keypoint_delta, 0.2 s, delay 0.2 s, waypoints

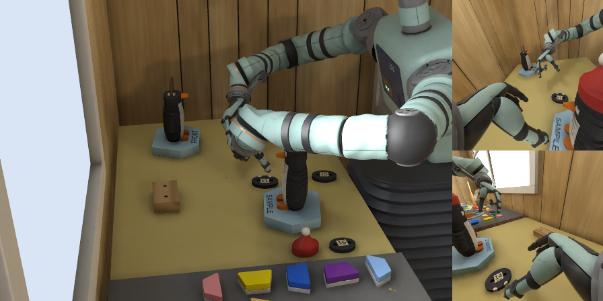R 31 710 1462, 43 70 -58, -80 0 -59, 52, tips 13 -5 105, 13 83 105, 6 37 63. L 42 653 1233, 36 87 35, 69 0 -72, 44, tips 13 0 104, 13 -77 105, 5 -36 62. Base. Camera 805, -1 45 89, 100 2 0

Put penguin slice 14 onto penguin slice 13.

R509536447517496530544496514t500500500i500500500m500500500 L500500499500501501500500500t500499500i500501500m500500500 B500499500
